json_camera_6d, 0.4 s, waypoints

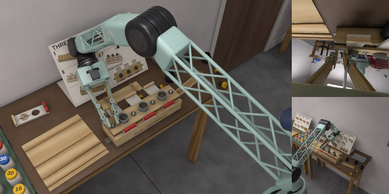R -138 95 1232, 39 91 -13, 89 -34 30, 22. Camera 1117, 1 -64 -77
{"arm": {"position": [-0.138, 0.095, 1.232], "rotation": [-0.224, 0.237, 0.945, 0.891, -0.343, 0.298], "gripper": 0.022}}

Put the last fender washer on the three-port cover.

{"arm": {"position": [-0.139, 0.095, 1.232], "rotation": [-0.220, 0.239, 0.946, 0.891, -0.346, 0.295], "gripper": 0.037}}
